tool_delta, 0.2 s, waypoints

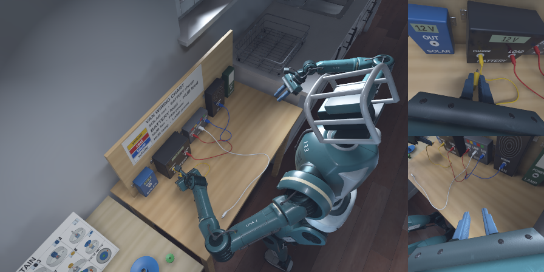R 308 1106 1018, -64 75 -18, -27 0 96, 28. L -195 1213 626, -44 73 52, 76 0 64, 12. Base. Camera 1314, -6 81 58, 100 7 0

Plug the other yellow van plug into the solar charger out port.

R500500500 L498448501510500490488 B500500500
